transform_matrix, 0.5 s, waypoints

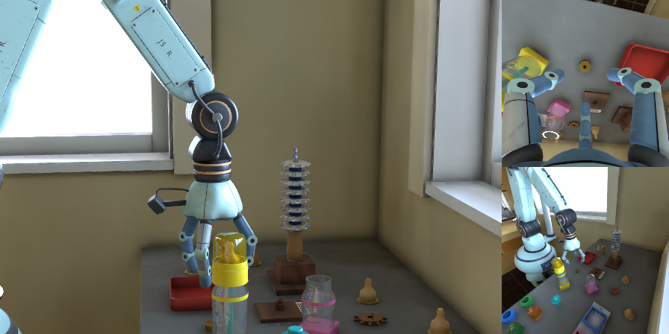R 337 -11 879, 0 0 -100, 47 88 1, 72, tips 0 -44 147, 38 22 147, -38 22 146. Camera 77 -1182 1261, 26 95 -18, 96 -27 0
matrix: -0.881 0.474 0.002 0.337 0.474 0.881 0.005 -0.011 0.000 0.005 -1.000 0.879; gripper: 0.072; thumb: 0.000 -0.044 0.147; index: 0.038 0.022 0.147; middle: -0.038 0.022 0.146

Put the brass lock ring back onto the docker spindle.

matrix: -0.881 0.474 0.006 0.337 0.474 0.881 0.004 -0.013 -0.003 0.006 -1.000 0.833; middle: -0.039 0.023 0.146
